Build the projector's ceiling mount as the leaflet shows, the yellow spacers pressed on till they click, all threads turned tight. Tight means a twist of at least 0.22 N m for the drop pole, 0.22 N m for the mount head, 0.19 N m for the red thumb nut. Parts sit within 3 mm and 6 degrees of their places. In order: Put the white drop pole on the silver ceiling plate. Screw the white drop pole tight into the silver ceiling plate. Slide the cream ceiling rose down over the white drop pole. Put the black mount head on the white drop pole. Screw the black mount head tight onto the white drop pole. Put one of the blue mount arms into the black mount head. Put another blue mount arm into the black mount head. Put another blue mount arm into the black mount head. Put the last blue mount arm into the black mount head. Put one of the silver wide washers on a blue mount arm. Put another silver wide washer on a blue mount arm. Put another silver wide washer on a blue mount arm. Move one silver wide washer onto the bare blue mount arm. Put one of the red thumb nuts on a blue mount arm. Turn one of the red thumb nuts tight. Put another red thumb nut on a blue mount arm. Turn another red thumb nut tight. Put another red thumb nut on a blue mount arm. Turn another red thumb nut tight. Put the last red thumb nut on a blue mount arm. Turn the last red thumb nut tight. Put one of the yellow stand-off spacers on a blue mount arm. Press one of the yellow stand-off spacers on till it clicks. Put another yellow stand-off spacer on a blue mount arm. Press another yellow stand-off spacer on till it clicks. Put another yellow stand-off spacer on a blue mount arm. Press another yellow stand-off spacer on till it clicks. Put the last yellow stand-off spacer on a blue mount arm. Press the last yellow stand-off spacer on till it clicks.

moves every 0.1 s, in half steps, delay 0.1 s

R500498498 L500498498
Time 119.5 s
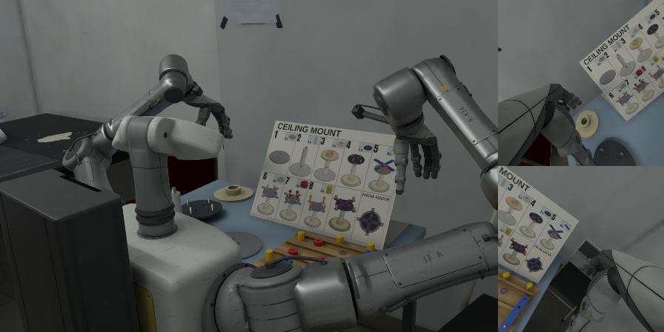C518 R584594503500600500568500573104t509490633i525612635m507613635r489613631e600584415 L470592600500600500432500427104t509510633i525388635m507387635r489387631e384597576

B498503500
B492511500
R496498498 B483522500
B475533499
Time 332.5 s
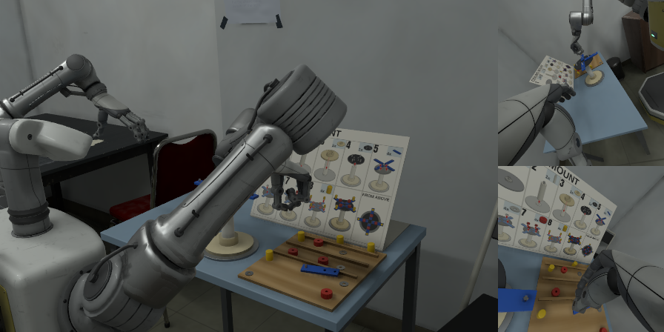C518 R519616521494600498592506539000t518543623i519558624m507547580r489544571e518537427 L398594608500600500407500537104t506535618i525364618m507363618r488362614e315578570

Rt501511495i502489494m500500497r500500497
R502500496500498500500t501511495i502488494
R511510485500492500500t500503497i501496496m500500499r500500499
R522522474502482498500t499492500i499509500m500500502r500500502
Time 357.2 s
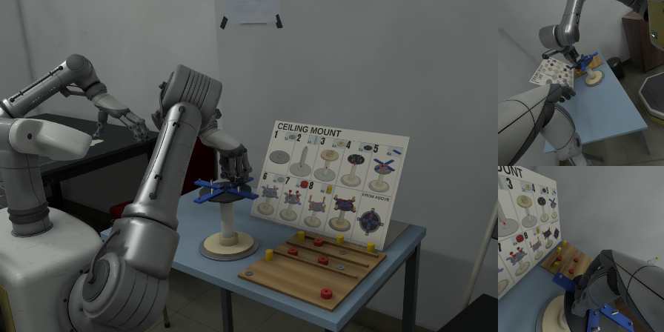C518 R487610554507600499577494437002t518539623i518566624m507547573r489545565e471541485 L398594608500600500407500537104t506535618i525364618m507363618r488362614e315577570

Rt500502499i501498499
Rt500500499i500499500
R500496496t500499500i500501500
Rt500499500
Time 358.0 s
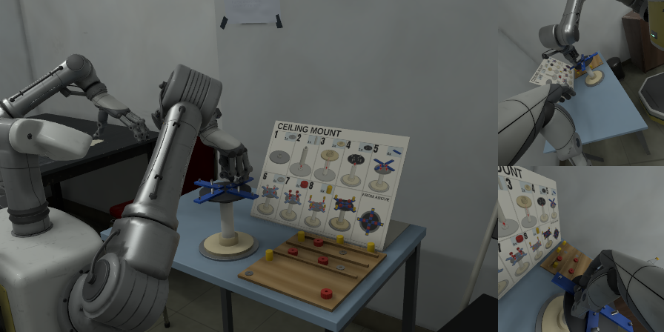C518 R487609554507600499577494437007t517535622i518569624m507547575r489544567e471541485 L398594608500600500407500537104t506535618i525364618m507363618r488362614e315577570

Rr500500503
Ri500499499m500500502r500500502
hold
R502490496t500499500i500501500
R505474494i500501500e490498499
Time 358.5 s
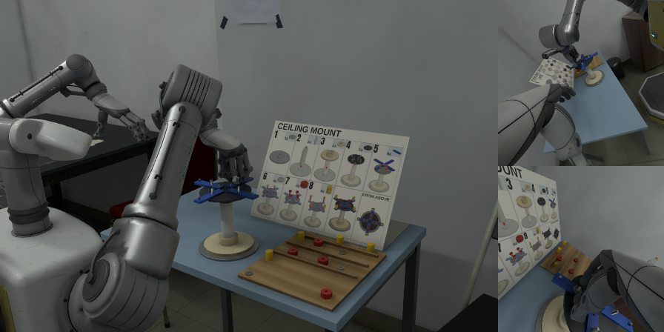C518 R487609554507600499577494437011t517532623i518569624m507547579r489544571e471541485 L398594608500600500407500537104t506535618i525364618m507363618r488362614e315577570

R521464488e491488491
R548462476e508482483
R579468465500502500500e536484473
R604476457500504502500e555488467
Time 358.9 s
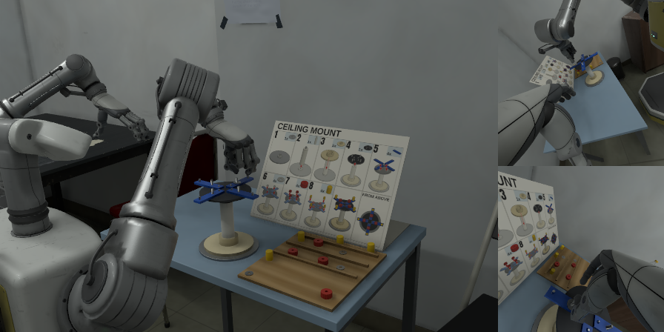C518 R494603552507600499577494437012t516531623i518570624m507547580r489544571e471537482 L398594608500600500407500537104t506535618i525364618m507363618r488362614e315578570

R613494452500504502500
R613514452500504502500
R609536451500504502500
R602554455500504500500
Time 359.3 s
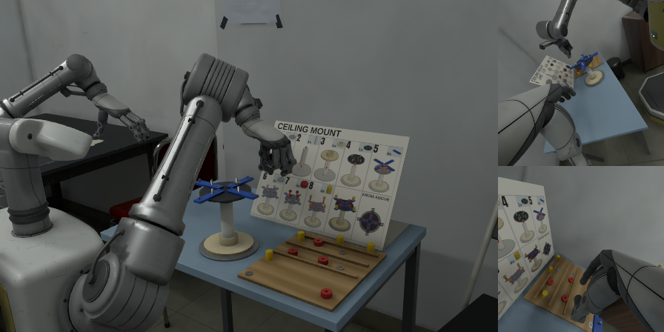C518 R516603542504600498575496435012t516531622i518570624m507547580r489544571e484535474 L398594608500600500407500537104t506535618i525364618m507363618r488362614e315577570

R596570458500504500500
R588582462500504500500
R581588465500504502500
R577594467500504502500
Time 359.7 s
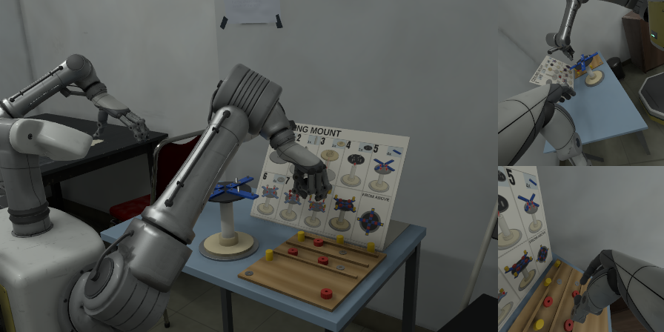C518 R536619534503600498574496432012t516531623i518570624m507547580r489544571e498540469 L398594608500600500407500537104t506535618i525364618m507363618r488362614e314577570

R569592468502504500500
R563586469
R546570478502502500500
R529554485
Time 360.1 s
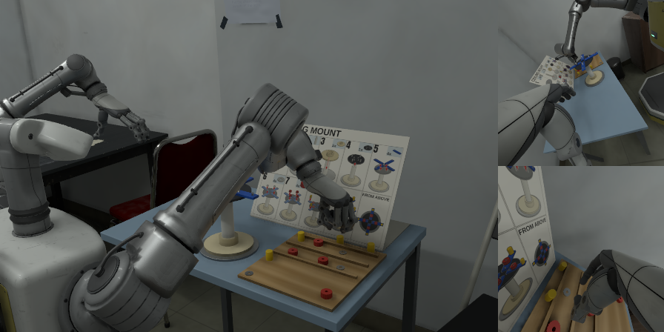C518 R551639528502600498572497430012t516531623i518570624m507547580r489544571e511551468 L398594608500600500407500537104t506535618i525364618m507363618r488362614e314577570

R515532491e520528506
R504514496e512518503
hold
hold
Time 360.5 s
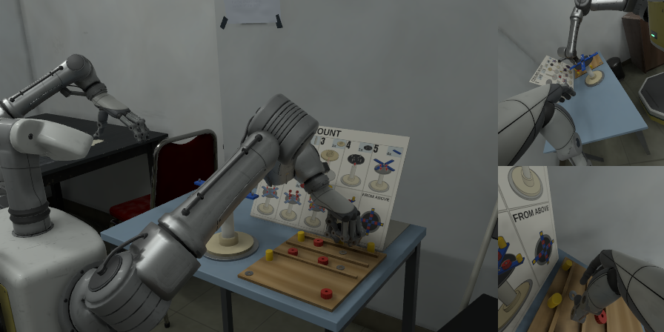C518 R553643528502600498572497430012t516531623i518570624m507547580r489544571e514554468 L398594608500600500407500537104t506535618i525364618m507363618r488362614e314577570

hold
hold
hold
R500498496
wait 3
R500514498
R498530498
R498534498
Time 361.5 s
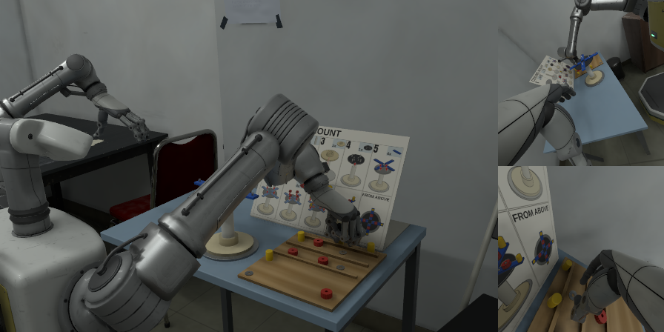C518 R553644527502600498572497430012t516531622i518570624m507547580r489544571e514555468 L398594608500600500407500537104t506535618i525364618m507363618r488362614e314577570

R500524496
R500510496500500500500
hold
hold
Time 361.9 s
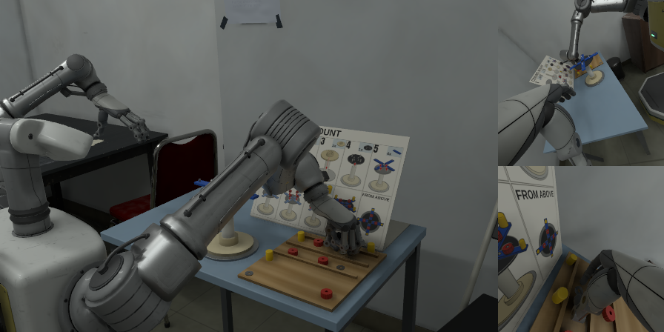C518 R553649527502600498572497430012t516531622i518570624m507547580r489544571e515557469 L398594608500600500407500537104t506535618i525364618m507363618r488362614e314577570

hold
Rt500503500i500497500
Rt501505500i501495500
hold
Rt501505500i501495500
Rt501505500i500495500
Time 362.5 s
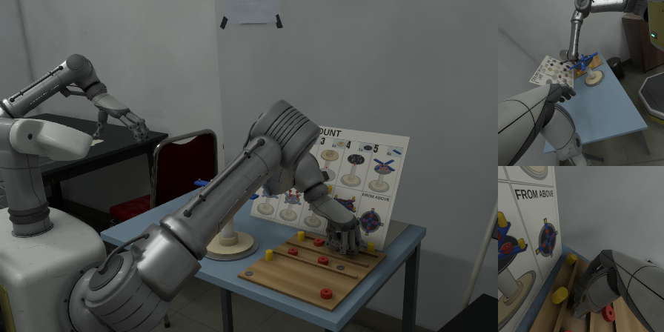C518 R553650527502600498572497430006t517535622i519567624m507547580r489544571e515557469 L398594608500600500407500537104t506535618i525364618m507363618r488362614e314577570

Rt501505500i500495500
Rt500501500i500499500
Rt500504498i500496498
Rt500506497i501493496m500500497r500500497
Ri501493497
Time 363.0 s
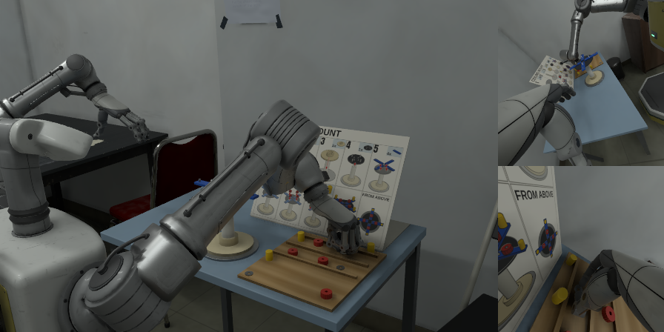C518 R553649527502600498572497430003t517538623i518565624m507547579r489544571e515557469 L398594608500600500407500537104t506535618i525364618m507363618r488362614e314577570

Rm500500496r500500497
Rt500507498m500500497r500500497
Rt500507498m500500497r500500497
Rt500507498m500500497r500500497
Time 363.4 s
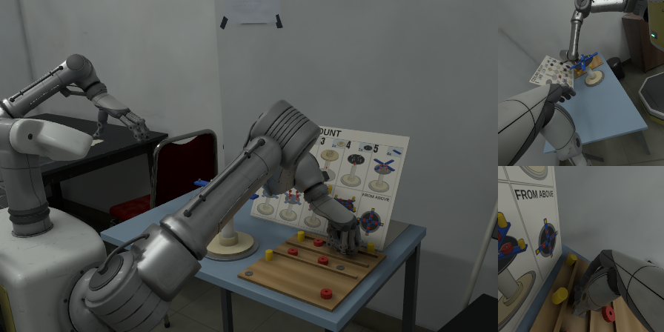C518 R553649527502600498572497430003t517537622i518565624m507547575r489544566e515557469 L398594608500600500407500537104t506535618i525364618m507363618r488362614e314577570

hold
Rt500507498m500500497r500501497
hold
Rt500506497m500500497r500501498
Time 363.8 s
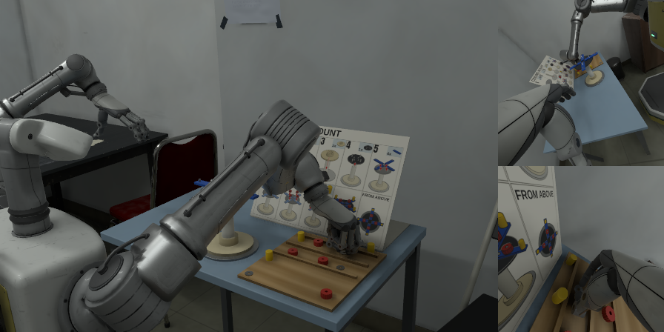C518 R553649527502600498572497430003t518538623i518565624m507547571r489545562e515557469 L398594608500600500407500537104t506535618i525364618m507363618r488362614e314577570

hold
R498490498t500506498m500501498r500501498
R494472499
R478446500502500502500
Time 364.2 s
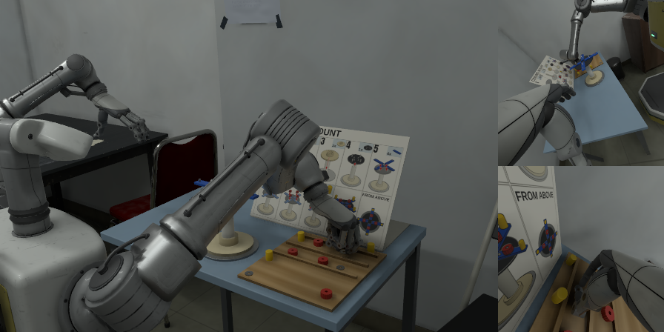C518 R552648527502600498572497430003t518538622i518565624m507548568r489546561e515557469 L398594608500600500407500537104t506535618i525364618m507363618r488362614e314577570

R454424502504498504500t500507498r500501500
R433410504506498505500i501495498e468444481
R419404503507498507500t500503499i500498499e462440481
R415406505507498509500t499498501i499503502m499499512r500497511e464446479
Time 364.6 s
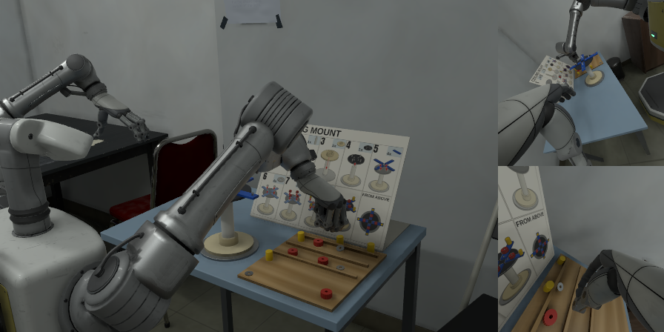C518 R542633529500600501572501431000t519544621i520559621m507548568r489547560e511548465 L398594608500600500407500537104t506535618i525364618m507363618r488362614e314577570

R444438503505498508500t500501502i500499503e477470486
R478478500i500498502
Rt500503501i500495500
Rt500502499i500497499m500500501
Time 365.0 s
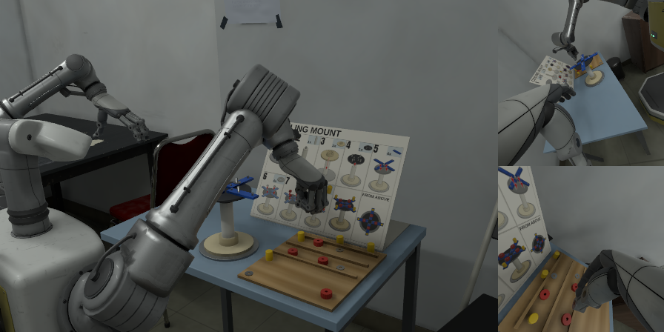C518 R532623530496600505573506432000t519544623i519559624m506547579r489544571e505540461 L398594608500600500407500537104t506535618i525364618m507363618r488362614e315578570

Rt501506498i501494497m500500498r500500498
Rt501504498i501495498r500500497
Rt500501499i500498499m500500498
Rt499493500i499506500m500500501r500500501
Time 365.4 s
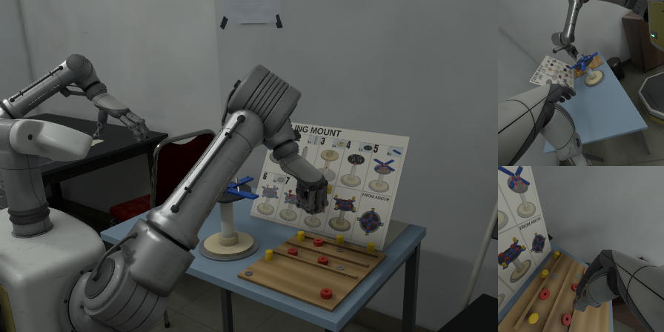C518 R532623530495600504573506432000t519545622i519557624m507547578r489544569e505540461 L398594608500600500407500537104t506535618i525364618m507363618r488362614e315578570

Rt498487500i499512500m500500502r500500503
Rt498487500i499513500m500500502
Ri499508500
Rm500500501
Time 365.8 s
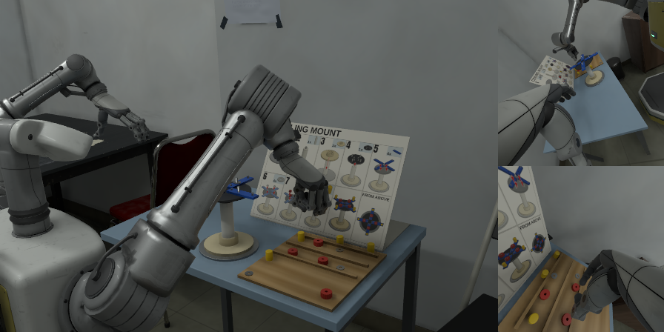C518 R532623530495600504573506432010t517532622i518570624m507547580r489544571e505540461 L398594608500600500407500537104t506535618i525364618m507363618r488362614e315578570

hold
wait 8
R495486493500496500500t500501500i500499500
R489476491500488500500
R477484484500466500500
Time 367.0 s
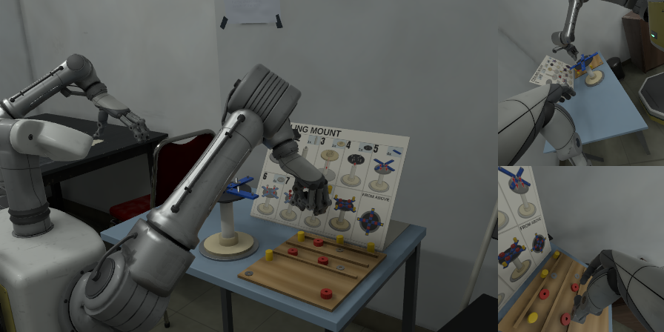C518 R532621529495600504574506434012t516531622i518571624m507547580r489544571e505540461 L398594608500600500407500537104t506535618i525364618m507363618r488362614e315578570

R468502477500442498500
R462516475500422498500
R460520474500408498500e530488428
R462520475500402498500e537498421
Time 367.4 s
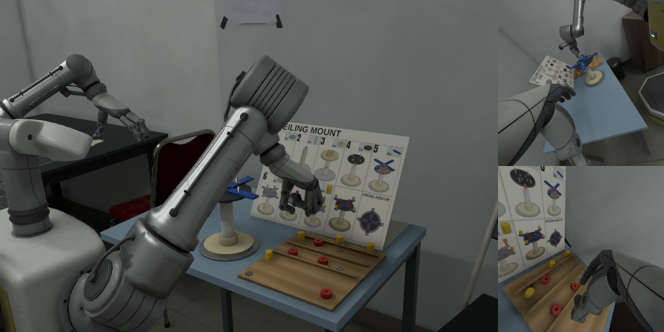C518 R525622525496600501596505472012t516531622i518571624m507547580r489544571e508536451 L398594608500600500407500537104t506535618i525364618m507363618r488362614e315578570

R464518477500402498500e545510418
R468520477502402500500e554524414
R470520479502402500500e558534413
R470518477502400500500e558542413
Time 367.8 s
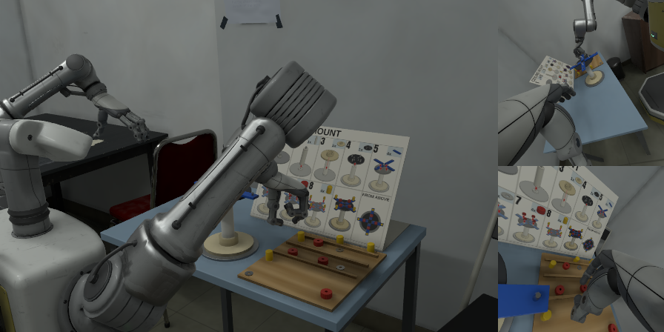C518 R518626521498600498591503541012t516531622i518571624m507547580r489544571e516537434 L398594608500600499407500537104t506535618i525364618m507363618r488362614e315578570

R470516479502400500500e552548416
R472516479504402500500e545548424
R472518479504402502500e534542435
R474516480504404502500e519526449
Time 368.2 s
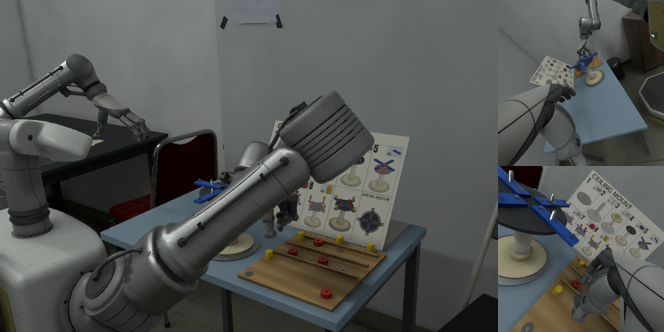C518 R511630517500600498542501591012t516531622i518571624m507547580r489544571e526545417 L398594608500600500407500537104t506535618i525364618m507363618r488362614e315578570

R474518480504404502500e505510470
R476516482504412502500e507510487
R477514484504420502500e529540494
R477516484502422502500e550580498
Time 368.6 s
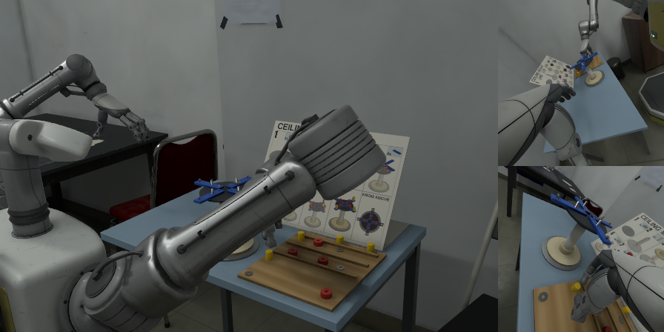C518 R504634513501600501471500596012t516531622i518571624m507547580r489544571e530551409 L398594608500600500407500537104t506535618i525364618m507363618r488362614e315578570

R474520480502414502500e553594513
R466522475502408504500e543584532
R460524474500408504500e534568545
R464526479500424504500e524554550
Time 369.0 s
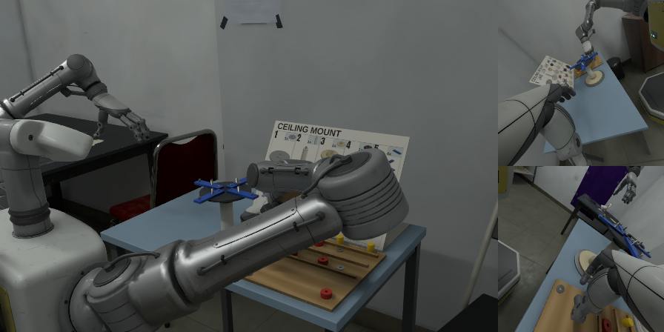C518 R499638510500600502426498567012t516531622i518571624m507547580r489544571e537564410 L398594608500600500407500537104t506535618i525364618m507363618r488362614e315578570

R473528484500450504500
R485524491498474504500
R495512493498490502500
hold
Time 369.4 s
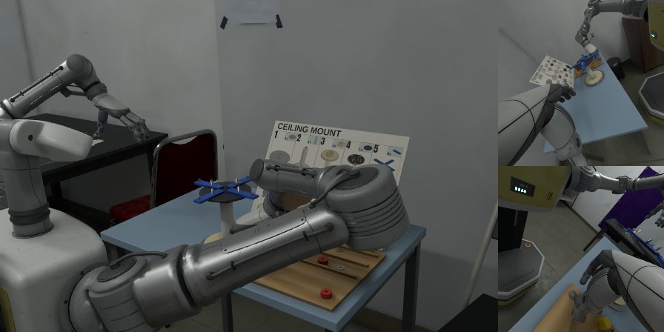C518 R494643507498600502408497540012t516531622i518571624m507547580r489544571e541572417 L398594608500600500407500537104t506535618i525364618m507363618r488362614e315578570

R500500498500500502500
R500500498
hold
hold
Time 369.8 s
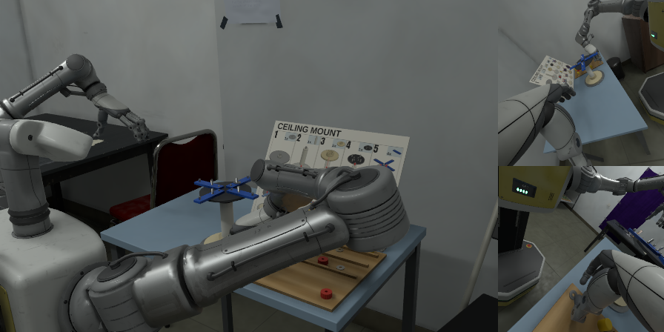C518 R494644507497600501408497539012t516531622i518571624m507547580r489544571e541573418 L398594608500600500407500537104t506535618i525364618m507363618r488362614e315578570

hold
R500514498
R500528498
R500532498
R500522498
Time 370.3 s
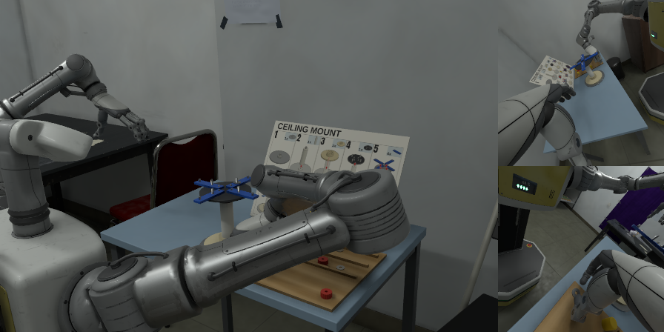C518 R494647507497600501408497539012t516531622i518571624m507547580r489544571e542574418 L398594608500600500407500537104t506535618i525364618m507363618r488362614e315578570

R498512496
hold
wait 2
Rt500503500i500496500
Rt501505500i501495500
